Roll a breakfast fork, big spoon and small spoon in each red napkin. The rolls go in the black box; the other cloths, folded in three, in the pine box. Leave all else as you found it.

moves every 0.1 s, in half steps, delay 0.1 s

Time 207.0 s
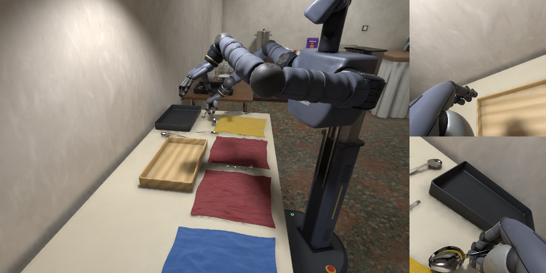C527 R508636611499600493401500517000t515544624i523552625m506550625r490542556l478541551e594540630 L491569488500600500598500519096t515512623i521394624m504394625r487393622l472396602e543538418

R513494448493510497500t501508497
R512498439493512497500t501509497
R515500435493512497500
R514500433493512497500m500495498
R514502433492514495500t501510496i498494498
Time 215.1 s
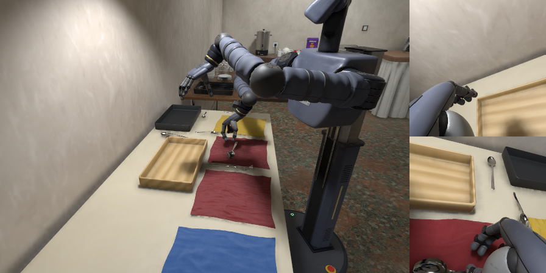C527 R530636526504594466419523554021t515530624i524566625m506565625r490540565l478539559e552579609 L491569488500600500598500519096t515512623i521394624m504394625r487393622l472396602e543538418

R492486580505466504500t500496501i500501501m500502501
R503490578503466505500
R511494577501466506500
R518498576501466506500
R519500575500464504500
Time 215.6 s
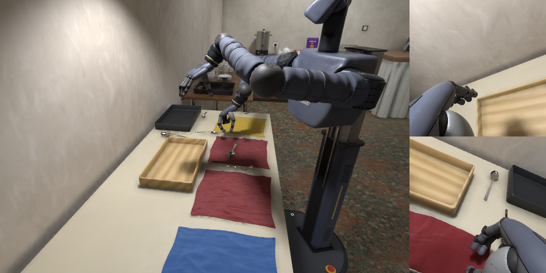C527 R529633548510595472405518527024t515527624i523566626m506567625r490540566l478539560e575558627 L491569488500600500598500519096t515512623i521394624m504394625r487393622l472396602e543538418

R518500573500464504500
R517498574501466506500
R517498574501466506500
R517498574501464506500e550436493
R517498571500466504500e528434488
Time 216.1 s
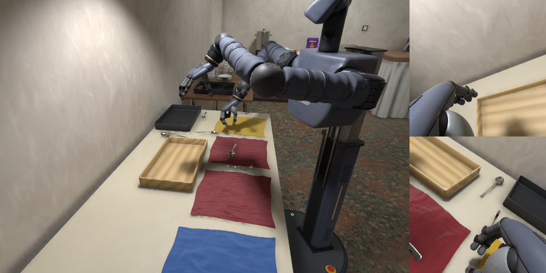C527 R534633568514596477401513495024t515527624i523566626m506567625r490540566l478539560e597539630 L491569488500600500598500519096t515512623i521394624m504394625r487393622l472396602e543538418

R513496553500476504500
R506498534500484504500
R506500522499488503500
R505500520501490502500
R505498523501490502500
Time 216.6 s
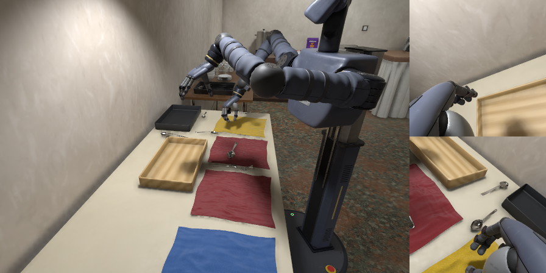C527 R537632581514597480404509475024t515527624i523566626m506567625r490540566l478539560e598525627 L491569488500600500598500519096t515512623i521394624m504394625r487393622l472396602e543538418

R506498525501490502500e427436464
R507500531501486502500e411438453
R510502548500476504500
R518500564500468504500
R521498574500466504500
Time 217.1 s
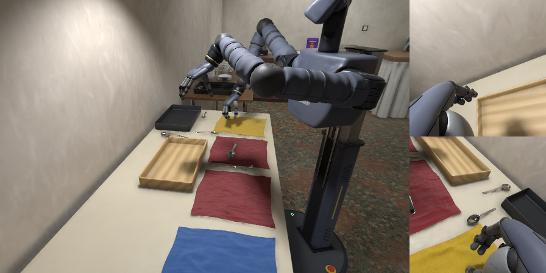C527 R538632589514598483408507462024t515527624i523566626m506567625r490540566l478539560e579510617 L491569488500600500598500519096t515512623i521394624m504394625r487393622l472396602e543538418

R522498575500466504500
R521500574501466506500
R519500575501466506500
R519498575500466504500
R519498575502466503500
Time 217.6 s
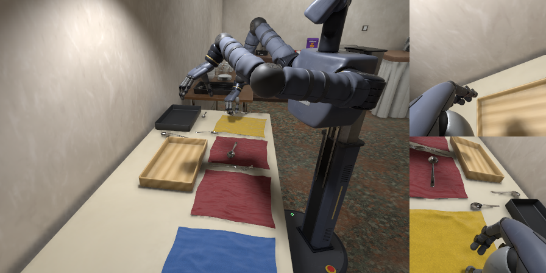C527 R543632609513598489424503435024t515527624i523566626m506567625r490540566l478539560e571510614 L491569488500600500598500519096t515512623i521394624m504394625r487393622l472396602e543538418

R519500575503464505500
R519500575501464506500
R519498575501466506500
R519498575501466506500
R519500575503466505500
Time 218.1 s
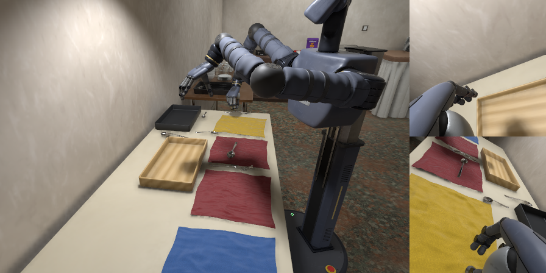C527 R548631630511599494448501414024t515527624i523566626m506567625r490540566l478539560e571518618 L491569488500600500598500519096t515512623i521394624m504394625r487393622l472396602e543538418

R518500573503466505500
R517502571500468504500e500548516
R515506563500472504500e503550517
R514518550502480503500
R510526536501488502500
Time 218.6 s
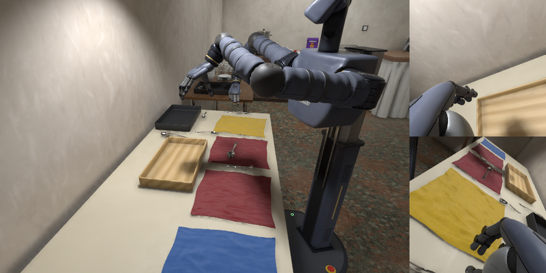C527 R553632649508600498476500403024t515527624i523566626m506567625r490540566l478539560e572530623 L491569488500600500598500519096t515512623i521394624m504394625r487393622l472396602e543538418

R508532525
R506530517
R504522511
R501514506
hold
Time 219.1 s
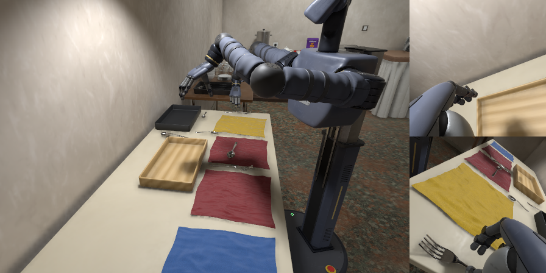C527 R555639656507600498481499402024t515527624i523566626m506567625r490540566l478539560e576542627 L491569488500600500598500519096t515512623i521394624m504394625r487393622l472396602e543538418

hold
hold
hold
R500502500
R500506500
R498510501
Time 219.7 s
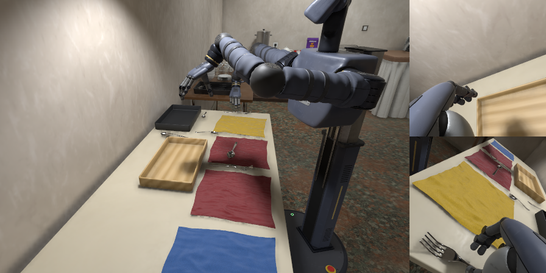C527 R555640656507600498481500402024t515527624i523566626m506567625r490540566l478539560e576543627 L491569488500600500598500519096t515512623i521394624m504394625r487393622l472396602e543538418

R498514501
R498518501
R497522502
R497520502
R498518501
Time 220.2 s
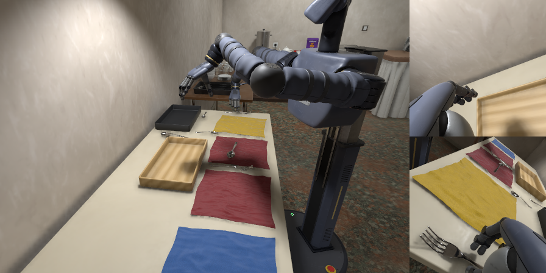C527 R554645656507600498481500402024t515527624i523566626m506567625r490540566l478539560e579548628 L491569488500600500598500519096t515512623i521394624m504394625r487393622l472396602e543538418

R498512501
R498508501
hold
hold
hold
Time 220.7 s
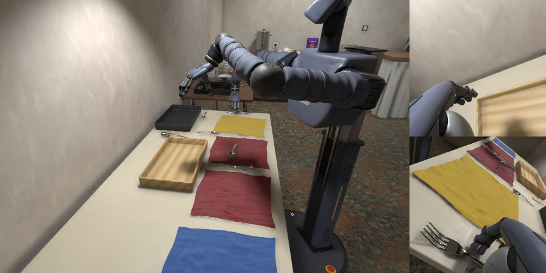C527 R554647657507600498481500402024t515527624i523566626m506567625r490540566l478539560e581552629 L491569488500600500598500519096t515512623i521394624m504394625r487393622l472396602e543538418

Rt500505500i500494500m500495500
hold
Rt500505500i500494500m500495500
Rt500504500i500494500m500495500
Rt500504500i500494500m500495500
Rt500504500i500493500m500495500
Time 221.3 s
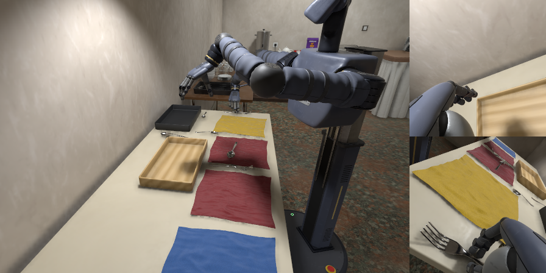C527 R554647657507600498481500402010t515533624i524558626m506560626r490540566l478539560e581552629 L491569488500600500598500519096t515512623i521394624m504394625r487393622l472396602e543538418

Rt500504500i500493499m500495500
Rt500505500i500496499m500495500
Rt499500500i500499499m500494500
Rt500505498i499496499m500498499l500500499
Rt501510496i499494498m500497497r500500497l501500497
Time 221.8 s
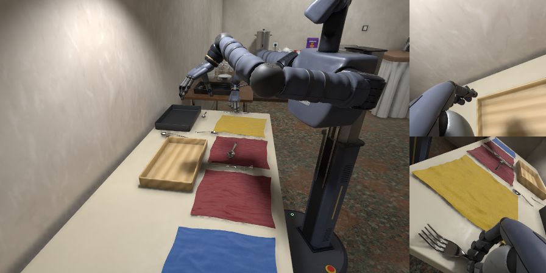C527 R554647657507600498481500402004t515535625i524554626m506554627r490540566l478539560e581552629 L491569488500600500598500519096t515512623i521394624m504394625r487393622l472396602e543538418

Rt501511496
Rt501511497i499494498m500497498r500500497l501501497
Rt501508498r500500497l501500497
Rr500500497
Rr500500497l500500498
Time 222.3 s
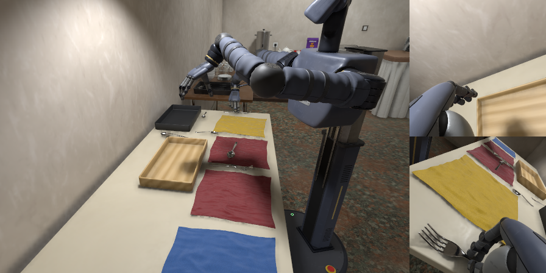C527 R554647657507600499481500402001t515537624i525552626m507553625r490540562l479539555e581552629 L491569488500600500598500519096t515512623i521394624m504394625r487393622l472396602e543538418

hold
hold
R502500499r500501499l500501499
R502496499
R502492499
R500488500t501507498r499501499
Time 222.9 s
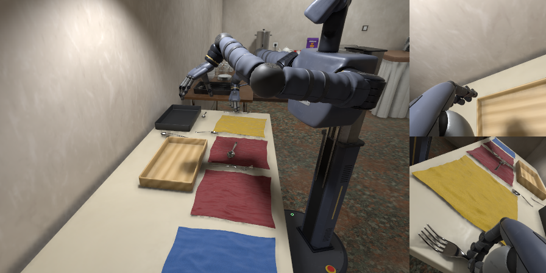C527 R554646657507600498481500402000t516540624i524550625m506552624r490541559l479540553e581551629 L491569488500600500598500519096t515512623i521394624m504394625r487393622l472396602e543538418

R500486500t500504499
R499482498t500505499m500499500l500501499
R500480496r500501498
R500478496t501505498i499496499m500498499l500501498
R500478496t501506498r500501498
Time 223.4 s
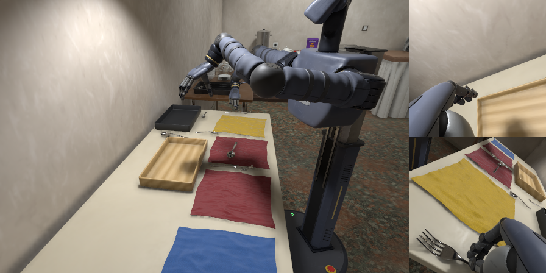C527 R554642656507600498481500402000t515542624i524550625m506551624r490542557l478541552e578546628 L491569488500600500598500519096t515512623i521394624m504394625r487393622l472396602e543538418

R500482496r500501499
R501490497
Rt500501500i499499500m500500501
Rr500500501l501499501
Rr500499502
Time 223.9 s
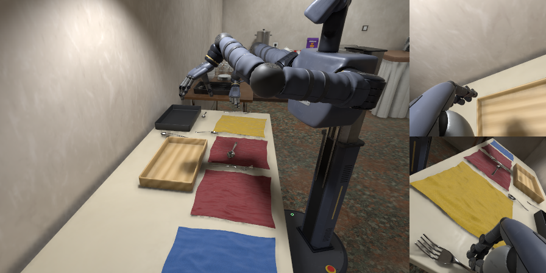C527 R554639656507600498481500402000t515541624i524550626m507551624r490543556l478542551e576542627 L491569488500600500598500519096t515512623i521394624m504394625r487393622l472396602e543538418

Rt500495501i501508502m499498499
Rt499478504i500526504m498489483r500499502l500500501
Rt499467503i495544501m499487465r500499504l501499503
Rt501461499i494545497m500495456l500499503
Rt501467496i494527496m501503468l500499506
